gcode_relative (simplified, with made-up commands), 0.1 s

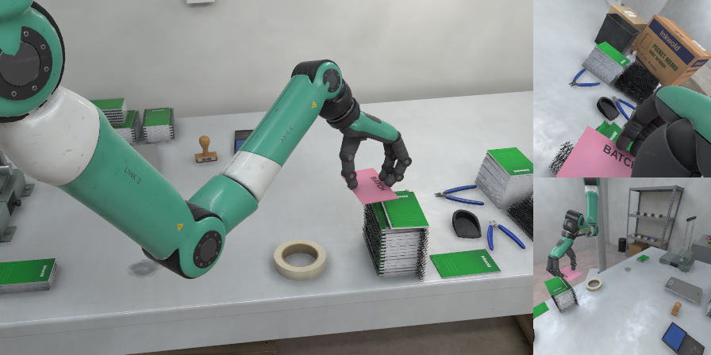R 757 -49 206, 0 0 -100, 82 -58 -1, 51, tips 21 21 153, 29 91 155, 6 94 154. Camera -188 -584 857, 65 56 -52, 63 -77 -4

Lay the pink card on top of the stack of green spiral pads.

G91 G1 X9.1 Y-16.0 Z-2.2 A-0.2 B0.0 C-3.5 S36.8
